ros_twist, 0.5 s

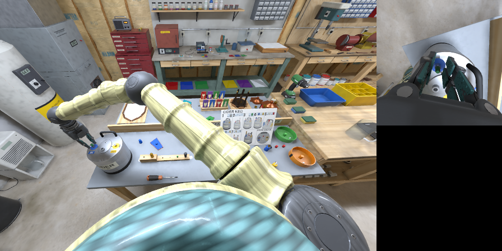R 741 396 230, 1 0 -100, 65 -76 0, 26. Base. Head -20 48. Camera 125 -27 871, 63 -23 -74, -34 -94 0

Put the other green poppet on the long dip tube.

twist: {linear: {x: -0.043, y: -0.132, z: 0.065}, angular: {x: 0.00, y: 0.00, z: 0.00}}
gripper: {position: 0.032}
cmd_vel: {linear: {x: 0.000, y: 0.000}, angular: {z: 0.000}}
head: {pan: 0.00, tilt: 0.00}
